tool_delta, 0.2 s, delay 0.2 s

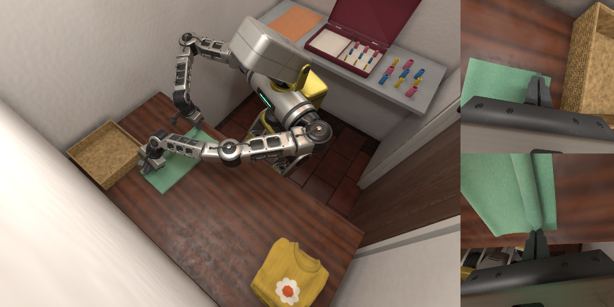R -126 954 712, 27 96 1, -75 20 63, 2. L -335 953 467, -42 88 -23, -73 -18 65, 2. Base. Camera 1811, 3 86 51, 100 -3 0

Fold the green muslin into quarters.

R501506510500500500498 L495501508500500500498 B500500500
